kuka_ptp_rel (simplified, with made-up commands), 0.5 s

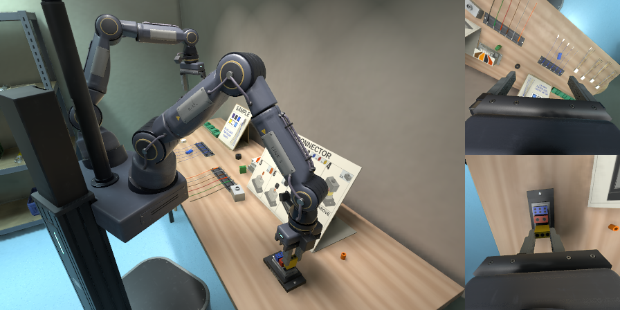R joints 71 35 -18 90 11 44 26, 109 -633 79, -2 12 -99, 88 -46 -8, 29. L joints -26 36 -1 71 -18 82 29, 510 62 369, 0 0 -100, 0 100 0, 110. Torso joints 559. Base. Camera -399 -830 669, 71 54 -46, 59 -81 -4

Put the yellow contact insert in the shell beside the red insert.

R: PTP_REL {A1 -0.13, A2 -0.18, A3 -0.02, A4 0.48, A5 -0.02, A6 -0.30, A7 0.04}
R: GRIP(0.2)
